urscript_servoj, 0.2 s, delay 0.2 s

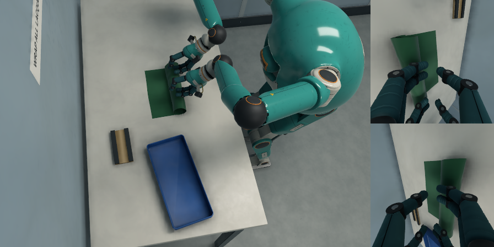R joints 108 52 -80 127 44 -90 -80, 527 -63 84, 69 2 -73, -73 -3 -69, 16, tips 0 -17 145, 12 16 146, -12 16 147. L joints 129 54 -104 126 -133 69 106, 534 49 89, 67 -11 -73, 72 -12 68, 16, tips 0 17 146, 12 -16 147, -12 -16 146. Torso joints 388. Base. Camera 666 757 1197, -12 -44 -89, -99 16 5
servoj([1.8766, 0.9114, -1.3909, 2.2196, 0.7624, -1.5725, -1.4032]) # right
rq_move(222) # right
set_thumb([0.000, -0.017, 0.145]) # right
set_index([0.012, 0.016, 0.146]) # right
set_middle([-0.012, 0.016, 0.147]) # right
servoj([2.2511, 0.9378, -1.8119, 2.2048, -2.3141, 1.1970, 1.8541]) # left
rq_move(223) # left
set_thumb([0.000, 0.017, 0.146]) # left
set_index([0.012, -0.016, 0.147]) # left
set_middle([-0.012, -0.016, 0.146]) # left
set_torso([0.388])
set_base([0.000, 0.000, 0.0000])

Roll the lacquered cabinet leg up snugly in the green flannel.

servoj([1.8354, 0.9074, -1.4221, 2.1960, 0.7025, -1.5275, -1.4143]) # right
rq_move(221) # right
set_middle([-0.012, 0.016, 0.146]) # right
servoj([2.1969, 0.9039, -1.8192, 2.1845, -2.3688, 1.2186, 1.8942]) # left
rq_move(222) # left
set_base([0.000, 0.000, -0.0001])
